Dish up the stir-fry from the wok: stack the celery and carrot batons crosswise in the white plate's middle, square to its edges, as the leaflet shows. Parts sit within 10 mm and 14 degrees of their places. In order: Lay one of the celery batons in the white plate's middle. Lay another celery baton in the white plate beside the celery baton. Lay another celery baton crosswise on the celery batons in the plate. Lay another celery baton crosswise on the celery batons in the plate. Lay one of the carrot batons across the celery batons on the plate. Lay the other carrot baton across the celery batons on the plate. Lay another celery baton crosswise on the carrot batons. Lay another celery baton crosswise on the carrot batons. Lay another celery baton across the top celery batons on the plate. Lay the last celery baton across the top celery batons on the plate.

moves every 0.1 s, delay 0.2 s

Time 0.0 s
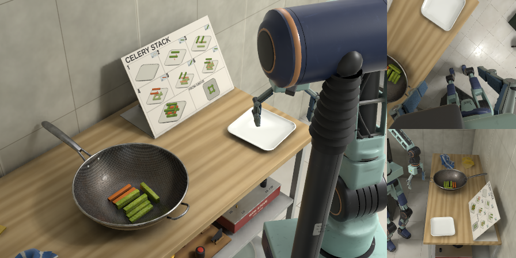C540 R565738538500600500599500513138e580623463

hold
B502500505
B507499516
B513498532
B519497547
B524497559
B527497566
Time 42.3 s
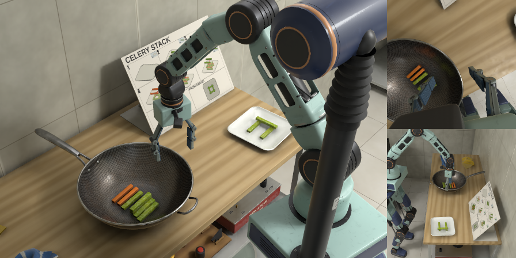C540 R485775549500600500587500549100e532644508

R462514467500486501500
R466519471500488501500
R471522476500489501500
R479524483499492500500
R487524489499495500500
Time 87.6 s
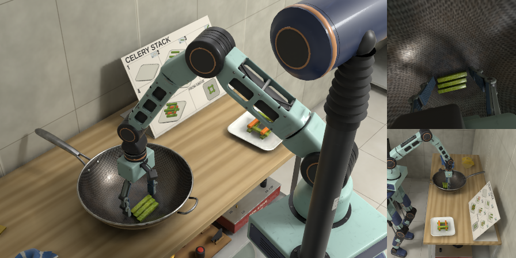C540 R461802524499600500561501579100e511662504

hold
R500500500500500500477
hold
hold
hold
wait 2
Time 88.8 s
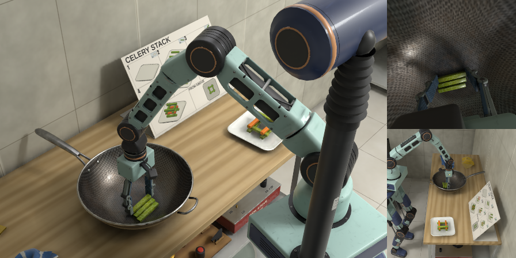C540 R461800524499600500561501579080e511661504

R521459518500513499500
R527463524500515499500
R531469528500515500500
R534475530499516500500
R536481533499518499500
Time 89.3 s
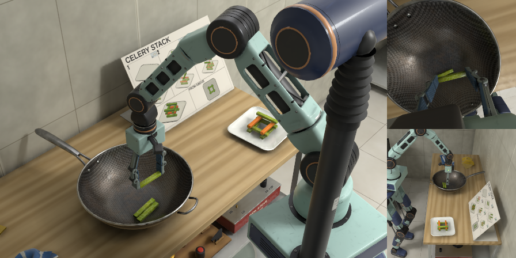C540 R470779532499600500575500566080e524646501

R537485533500518499500
R536488532500518499500
R536491532500518499500
R536494532500518499500
R535496531500518499500
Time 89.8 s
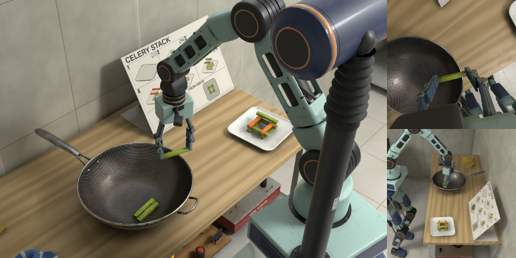C540 R490769548499600500593501538080e536639504

R535498531501518500500
R535499532501518500500
R535500531500518499500
R536502532500518499500
R536504532500518500500
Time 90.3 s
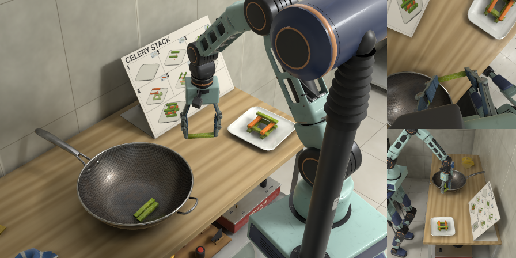C540 R510767565499600500600501504080e543638509

R537506532500518500500
R538507534501518499500
R538509534501518499500
R539510534501518500500
R539513534500517500500
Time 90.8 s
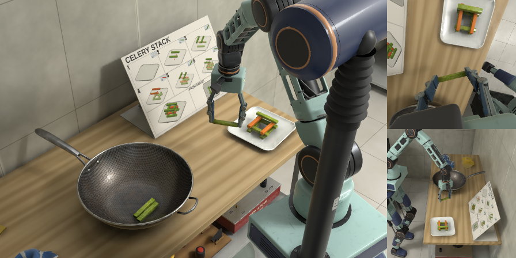C540 R530769582500600500595500470080e547642518

R538515533500515500500
R533517530501513500500
R530518526501511500500
R523519521501508500500
R517519515501505499500
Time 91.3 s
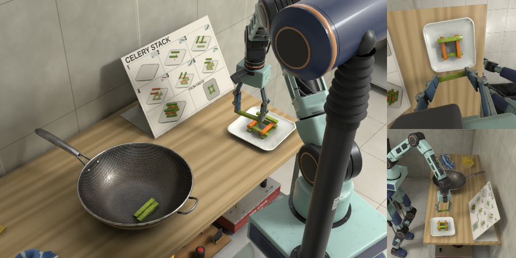C540 R551777600500600500582500443080e553652532

R510516508501503499500
R504511504
R501507502
R500504500
R500501500
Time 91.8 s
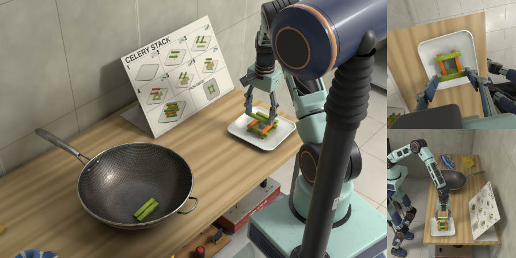C540 R559786607501600500576500435080e555660539

hold
hold
hold
R500503500499500501500
R501507499
R501510499
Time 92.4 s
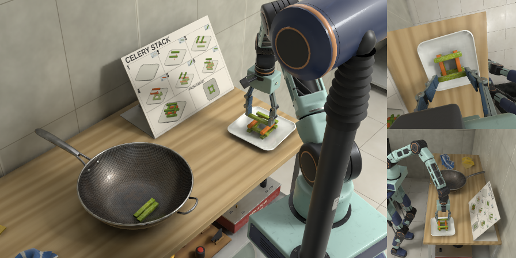C540 R559787607500600500577500436080e555660539

R501512499500501500500
R500511500
R500508500
R500505500
R500504499
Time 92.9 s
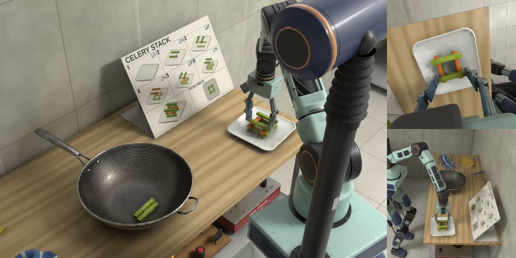C540 R560792607500600500576500435080e556663542

hold
hold
hold
R500502500499500500520
hold
hold
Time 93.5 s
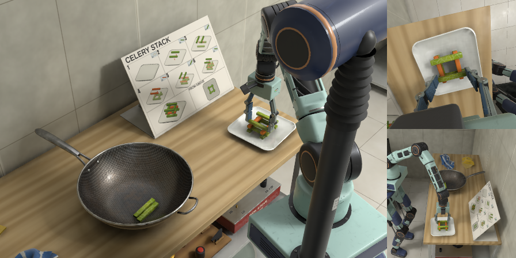C540 R560793607500600500576500435080e556664542

hold
hold
hold
R499497499
R498490497
R491483492500498500500
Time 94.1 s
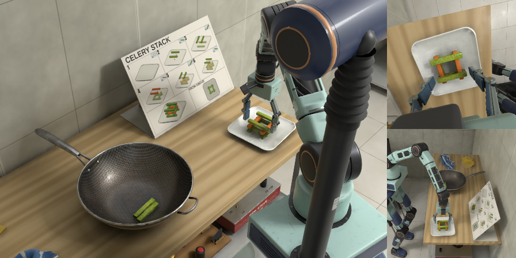C540 R560793607500600499576500435100e556664542

R482477483500494500500
R473476475500489500500
R467478469500486500500
R464483467500485500500
R463485466500483500500
